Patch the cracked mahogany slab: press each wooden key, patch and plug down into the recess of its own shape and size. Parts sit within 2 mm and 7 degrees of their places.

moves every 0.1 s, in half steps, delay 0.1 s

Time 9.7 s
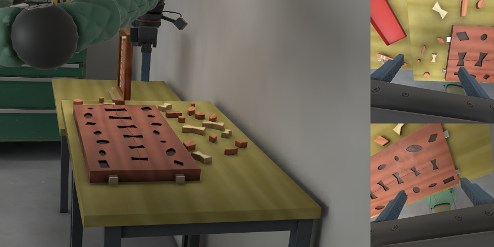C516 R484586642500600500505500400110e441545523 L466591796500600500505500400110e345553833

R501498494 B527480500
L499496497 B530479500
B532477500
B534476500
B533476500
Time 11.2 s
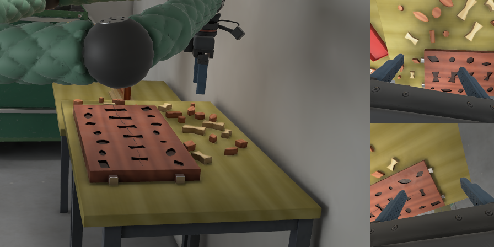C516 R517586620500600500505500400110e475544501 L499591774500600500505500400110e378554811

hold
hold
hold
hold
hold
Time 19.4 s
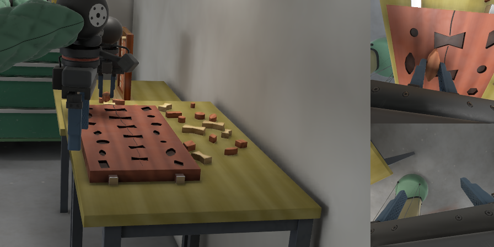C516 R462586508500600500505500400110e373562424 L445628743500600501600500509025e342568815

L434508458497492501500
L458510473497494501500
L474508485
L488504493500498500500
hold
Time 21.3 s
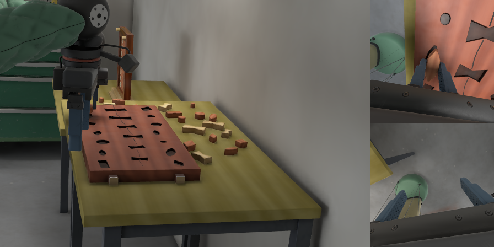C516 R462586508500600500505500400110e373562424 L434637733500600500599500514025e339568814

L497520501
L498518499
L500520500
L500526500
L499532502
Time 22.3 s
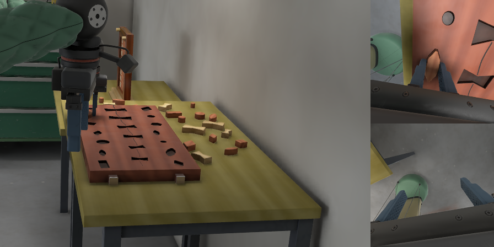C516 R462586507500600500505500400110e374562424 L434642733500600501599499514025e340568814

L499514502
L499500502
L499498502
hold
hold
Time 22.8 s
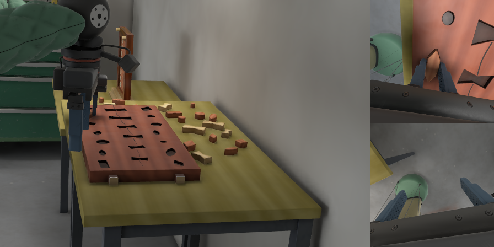C516 R463586508500600500505500400110e374562424 L434642733500600500599500514025e340568814

hold
L500500500
L500502500500500500513
hold
hold
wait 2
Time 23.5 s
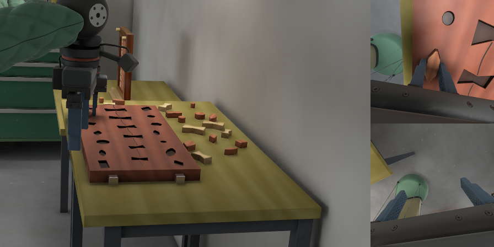C516 R462586508500600500505500400110e373562424 L434642733500600500599500514029e340568814

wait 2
L499496502
L499486502500502500500
L499472502500508500500
L498462503500518500500
L501462522500528500500
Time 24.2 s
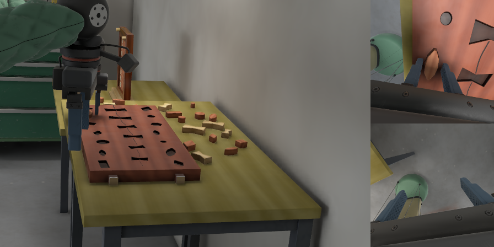C516 R462586508500600500505500400110e373562424 L435639734500600500599500511038e339568814

L507466541500536500500
L510478554500538500500
L511488557500538500500
L512496560500540500500
L513498558500540500500
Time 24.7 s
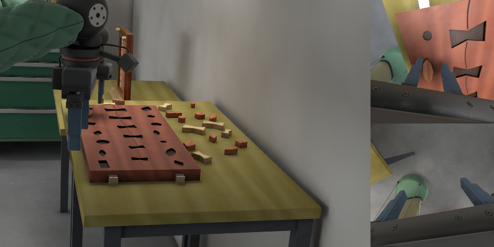C516 R462586508500600500505500400110e373562424 L437633744500600500598500482038e332568814

L512498560500538500500
L512498560500538500500e486506496
L510498559501538498500e489510496
L512498560501540498500
L512498560500540500500
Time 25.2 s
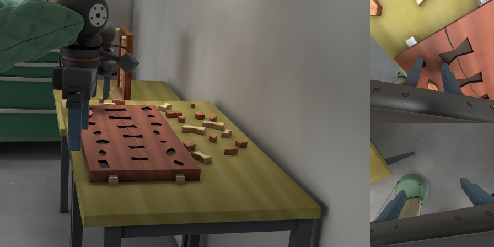C516 R462586508500600500505500400110e373562424 L440633759500600500586500449038e326568813

L513498558502540501500
L513498558502538501500
L512498560501540498500
L512496560501540498500
L510496559500538500500
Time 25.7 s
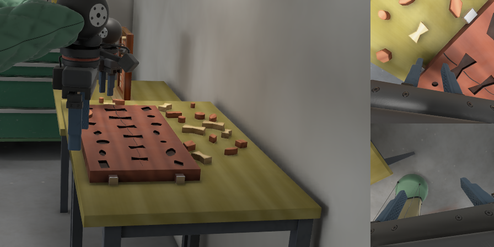C516 R462586508500600500505500400110e373562424 L444633775500600500563500422038e324568812

L512496560500540500500
L512498560500540500500e504506500
L512498560503540499500
L512500560503538499500
L511502557500538500500
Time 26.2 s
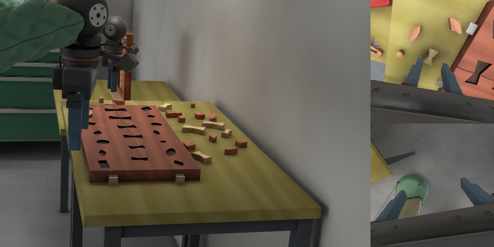C516 R462586508500600500505500400110e373562424 L447633790500600500532500405038e323569812

L512504555500540500500
L510504547500538500500
L508504539501534498500
L503504523501526498500
L500504512502516501500
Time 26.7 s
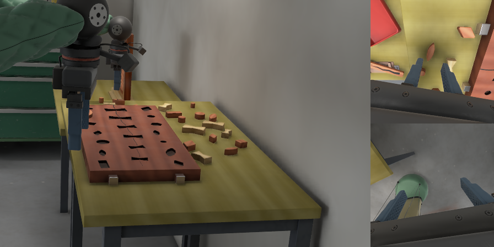C516 R462586508500600500505500400110e373562424 L450635803500600500499500400038e325568813

L499502502502508501500
L500498500
hold
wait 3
L498496496
hold
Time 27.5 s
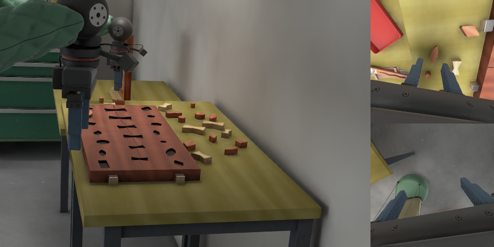C516 R462586508500600500505500400110e373562424 L451636805500600500492500400038e325568813

hold
L499496497
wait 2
L503500495
L507506492
L506516494
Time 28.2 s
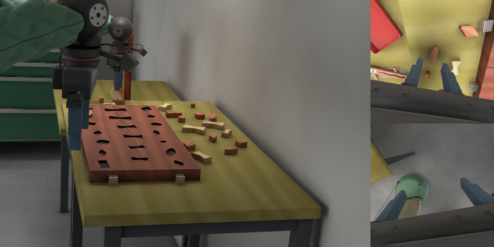C516 R462586508500600500505500400110e373562424 L451636805500600500492500400038e326568813

L502526497
L498534499
L497536498
L497532498e509504501
L498522499e509508501
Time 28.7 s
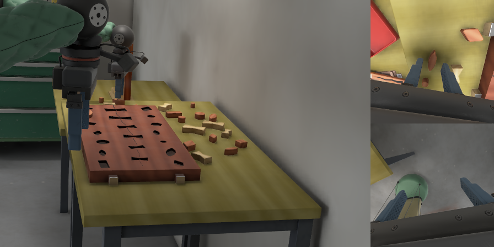C516 R462586508500600500505500400110e373562424 L452643804500600500492500400038e328567813

L498512499
L498506499
hold
hold
L499496497500500500462
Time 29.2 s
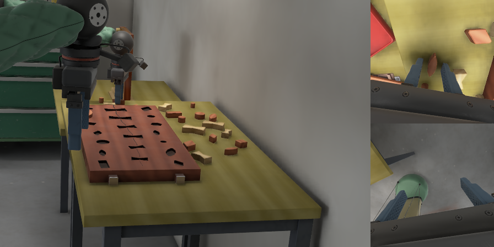C516 R462586508500600500505500400110e373562424 L452647804500600500492500400038e328568813

hold
L498496499
hold
hold
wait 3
L499484497
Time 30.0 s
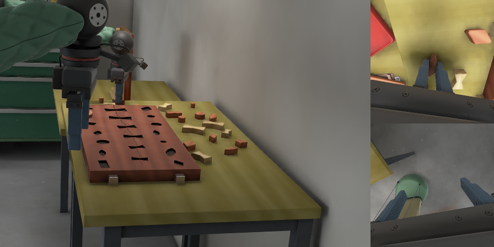C516 R462586508500600500505500400110e373562424 L452647804500600500492500400015e328568813

L499470495500502500500
L503450488500508500500
L508436474500514500500
L517432450500522500500
L524434426500528500500
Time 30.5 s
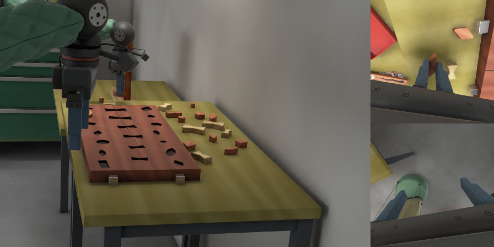C516 R462586508500600500505500400110e373562424 L453637801500600500485500401015e328568813

L531446410500532500500
L536460401500534500500
L537478399500532500500
L535488398500532500500
L537494395498532499500
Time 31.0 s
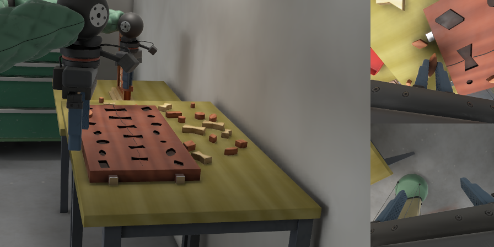C516 R462586508500600500505500400110e373562424 L462628777500600501458501409015e340567814

L535496398498532499500
L537498395500534500500
Re506502501 L536498396500534500500e596494493
L537498395500532500500e601490489
L537494399498530499500
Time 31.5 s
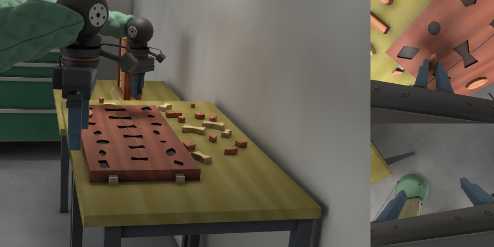C516 R462586508500600500505500400110e373562424 L472628750500600501433501426015e361566814

L535498398500532500500
L535498398500532500500
L536498396500532500500
L537498399498532499500e607492467
L537502399498534499500e607490462
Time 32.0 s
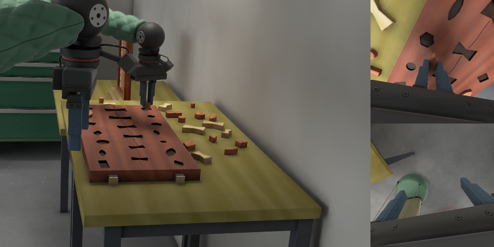C516 R462586508500600500505500400110e373562424 L482627724500600501415500447015e386564809

L536504401498532499500
L529506413500530500500
L523504432500528500500
L515508458500522500500
L507508476498516499500
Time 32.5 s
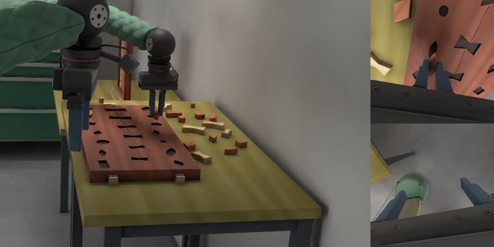C516 R463586507500600500505500400110e373563424 L490629702500600501404500472015e409563800

L502504492
hold
hold
hold
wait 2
L497498505
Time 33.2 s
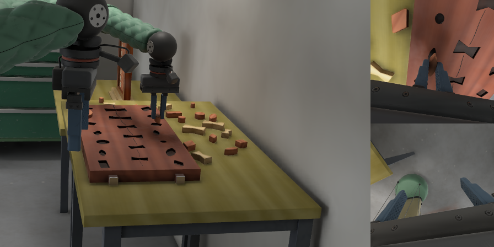C516 R462586507500600500505500400110e373563424 L491630700500600500403500477015e412564799

hold
hold
hold
L499516502500498500500
L499532502500496500500
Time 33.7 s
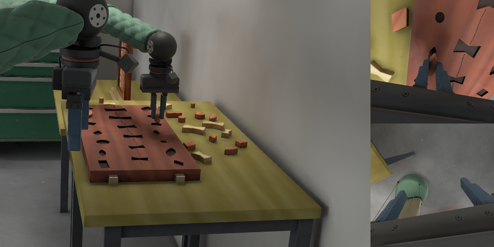C516 R462586507500600500505500400110e373563424 L491630701500600500403500477015e412564799

L497540501
L497536501e509508496
L499526502
L499518502
L496522502
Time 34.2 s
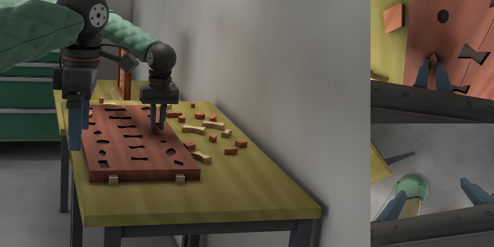C516 R462586508500600500505500400110e373562424 L491639701500600500403500475015e413566798

L496528502
L498534503
L498530503
L498530503
hold
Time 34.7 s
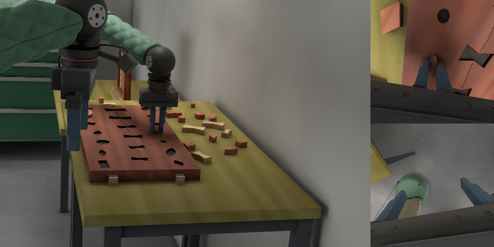C516 R462586507500600500505500400110e373562424 L491641701501600500403501475015e413567798

hold
L496514502
L496500502
L496496502
hold
hold
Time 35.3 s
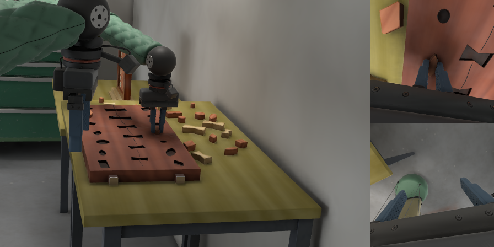C516 R463586508500600500505500400110e374563424 L491641701500600500403500475015e413568798

hold
L496500502
L497502501500500500513
hold
hold
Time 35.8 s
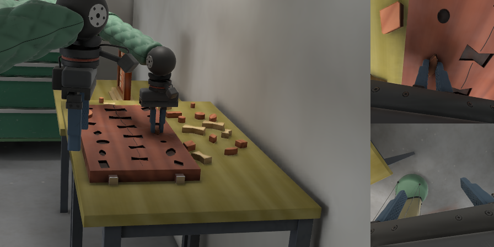C516 R462586507500600500505500400110e373562424 L491641701500600500403500475015e413568798

hold
L498496503
L498486503
L499472502
L502454504
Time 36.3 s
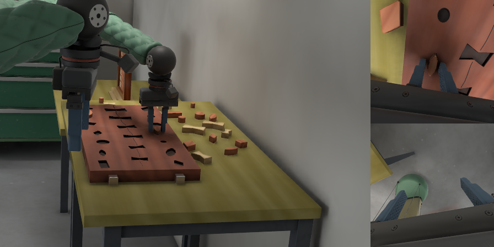C516 R462586508500600500505500400110e373562424 L491640701500600500403500475028e413567798

L512448516500500500540e501480498
L536462542500504500540e500482500
L561484567500510500540
L574496584500516500536
L576498585500520500500
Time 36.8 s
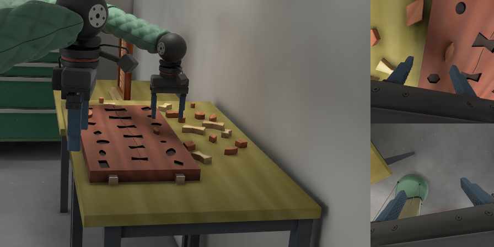C516 R462586507500600500505500400110e373563424 L500632710500600500402500480085e411564799

L574498584501522498500
L572498583501524498500e517500491
L574498584501524498500e520496489
L574498584501524498500
L575502582500522500500
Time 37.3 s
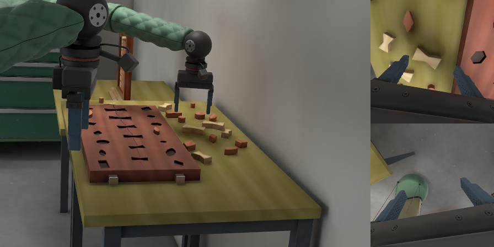C516 R462586508500600500505500400110e373562424 L520632732500600500400500500091e412564799

L571502580500522500500
L561508567501522498500
L547510555501520498500
L530510536501516498500e524504486
L518508522501510498500e520502489
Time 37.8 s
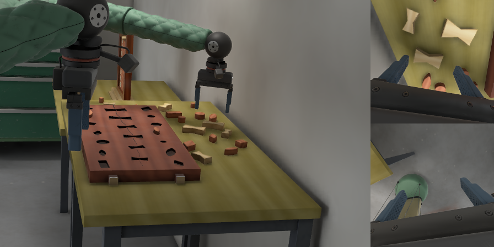C516 R462586508500600500505500400110e373562424 L536634749499600500402499519091e418565795

Le517502491
hold
L498498499
hold
hold
hold
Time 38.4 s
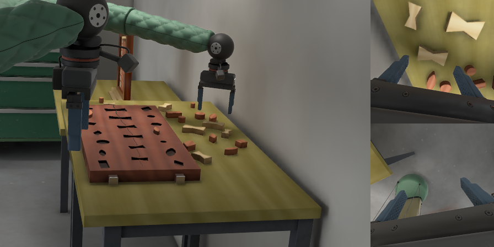C516 R462586508500600500505500400110e373562424 L538636751500600500402500521091e419565795

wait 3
L498512499
L498528499
L498540499
L497542501
L497536501
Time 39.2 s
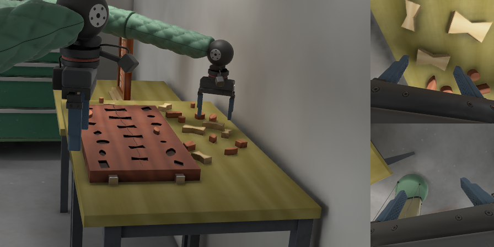C516 R462586508500600500505500400110e373562424 L538642750500600500402500521091e420567794

L497526501
L497516501
L497506501
hold
L498498499500500500460
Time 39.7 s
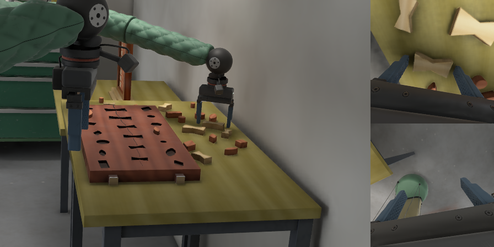C516 R462586508500600500505500400110e373562424 L537647751500600500402500521091e420570794

L498498499500500500460
L497498501500500500460
L499498502500500500460
L499498502500500500490
L497498501500500500490
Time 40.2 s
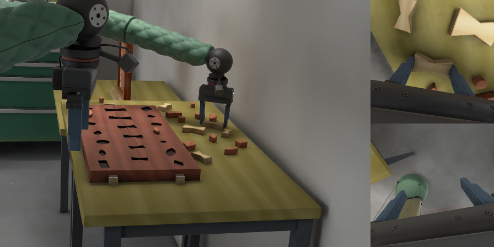C516 R462586508500600500505500400110e373562424 L538647750500600500402500522070e420570794

L497498501500500500490
Le511498493
hold
hold
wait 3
L497484501
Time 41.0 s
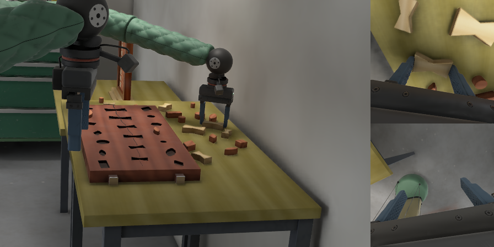C516 R462586508500600500505500400110e372562424 L537647750500600500402500522069e420569794

L495468501
L481448501498496499500
L462438501498492499500
Re512502503 L433436505500486500500e455478527
L408440507500484500500e433480536
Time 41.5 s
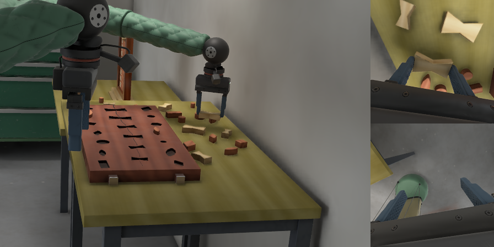C516 R462586508500600500505500400110e372562424 L533638751500600500402500518069e416567796

L391454509500482500500e420488539
L387472509499480502500e416496537
L384488509499480502500
L381494510499480502500
L379498509499482502500
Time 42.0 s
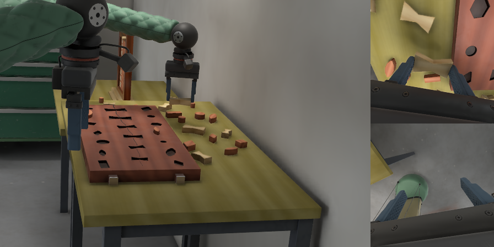C516 R462586508500600500505500400110e373562424 L505629753501600500400501501069e394564807

L380498507499482502500
L380500507499480502500
L379500509499480502500
L382502508499482502500
L388504507500482500500
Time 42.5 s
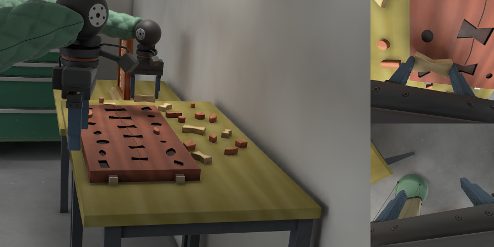C516 R462586508500600500505500400110e373562424 L475629755500600500401500484069e366566814

L402506506500482500500
L421508505499482502500
L448510502499486502500
L469510501500492500500
L486504501502496501500e496506500
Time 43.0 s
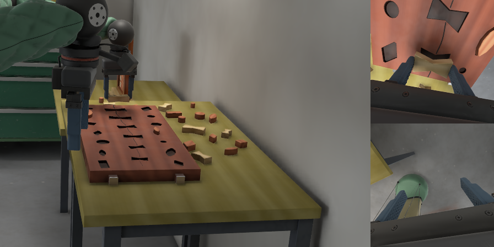C516 R462586508500600500505500400110e373562424 L455632756500600500404500470069e344566815

Le504506500
hold
hold
L498512499
L498526499
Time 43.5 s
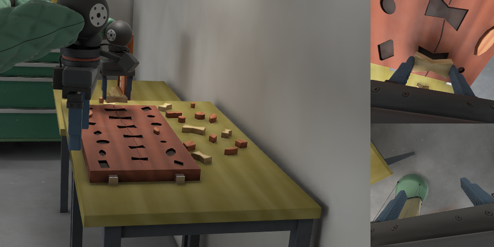C516 R462586508500600500505500400110e373563424 L454632756500600501405500469069e342567815

L498530499
L500524500498500499500
L498520499
L498518499
L498520499
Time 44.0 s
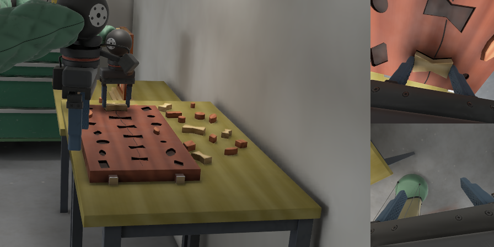C516 R462586508500600500505500400110e373563424 L454640756500600500405500469069e343567815

L498526499
L497530501
L497530501
L497530501
hold
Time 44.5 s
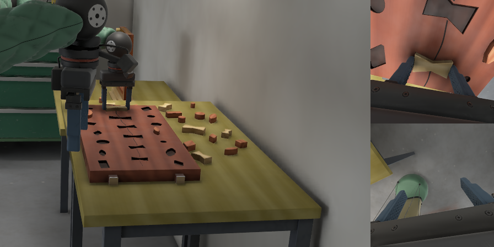C516 R462586507500600500505500400110e374562424 L454641756500600500405500469070e344567815

hold
L497514501
L497500501
L497496501
hold
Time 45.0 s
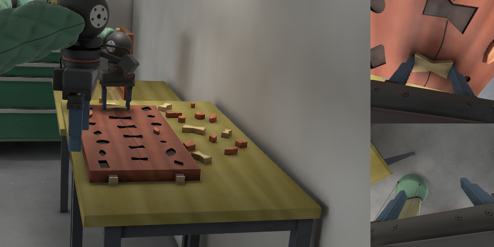C516 R463586508500600500505500400110e374563424 L454641756500600500405500469069e344567815

hold
hold
L497498501
L497500501500500500513
L497502501
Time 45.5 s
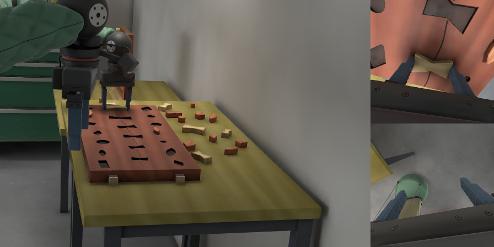C516 R462586508500600500505500400110e373563424 L454641756500600500405500469069e344567815

hold
hold
L500496500
L500484500
L499470502
L500454507
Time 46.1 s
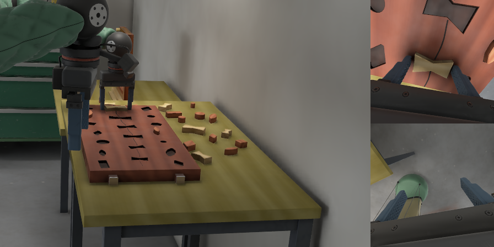C516 R462586508500600500505500400110e373563424 L454641756500600500405500469082e344567815

L505450519500500500460
L520462553500502500500
L535484584500504500500
L542496603500506500500
L541500605501506498500
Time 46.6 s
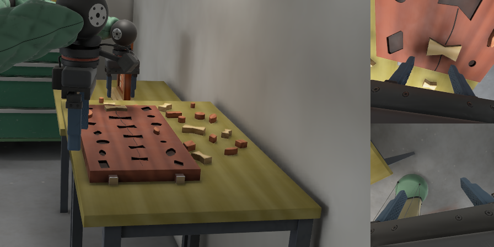C516 R462586508500600500505500400110e373563424 L458632766500600500404500471059e342566815

L533506588501506498500
L526510568500506500500
L517512542
L509512524503504499500
hold
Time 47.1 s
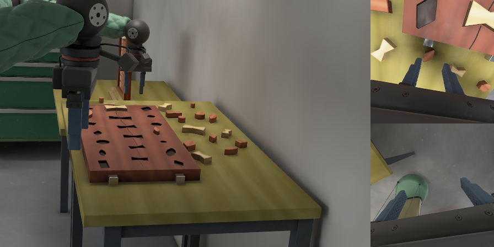C516 R462586508500600500505500400110e373563424 L467634787500600499403499475042e344566815

hold
L497498498
L498498499
hold
L502500497
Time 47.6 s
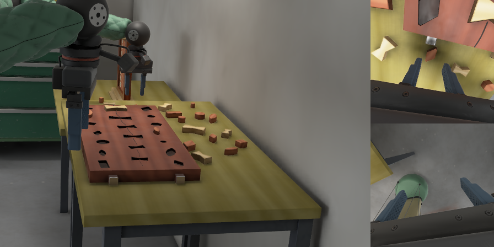C516 R462586508500600500505500400110e373563424 L467636788500600500403500476042e344566815

L506506494500502500500
L506516494
L502528497
L498536499
L498536499
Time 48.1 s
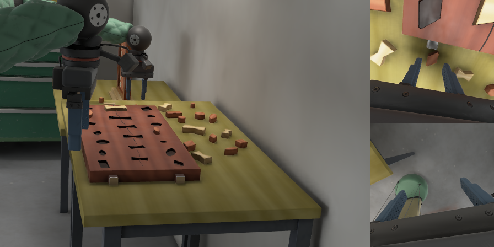C516 R462586508500600500505500400110e373563424 L468640787500600500403500477042e346567815

L498530499
L498522499
L498514499
L498506499
L498500499
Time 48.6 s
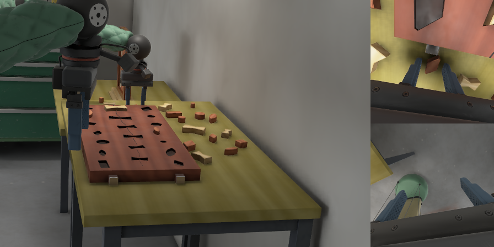C516 R462586508500600500505500400110e373563424 L468647787500600500403500477042e347567815

L498498499
L498498499500500500460
L498498499500500500460
L498496499500500500460
L498496499500500500461
hold
